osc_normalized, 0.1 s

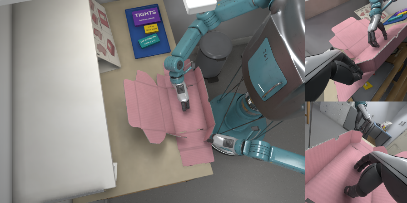R 422 -34 18, -16 4 -99, 7 100 3, 57, tips 16 11 124, 21 83 125, 3 83 125. L 346 184 52, 11 -29 -95, -92 34 -20, 0, tips 15 -44 123, 23 -49 125, 4 -48 124. Base. Camera 641 353 1135, -5 -35 -94, -98 21 -2

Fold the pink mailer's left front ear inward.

[0.000, 0.000, 0.000, 0.000, 0.000, 0.000, -0.21, 0.000, 0.000, 0.000, 0.000, 0.000, 0.000, 0.000, 0.000, 0.000, 0.049, -0.074, 0.022, 0.008, 0.052, -0.012, 0.99, -0.003, 0.014, 0.002, 0.002, -0.011, 0.003, 0.000, 0.000, 0.000, 0.000, 0.000, 0.000]
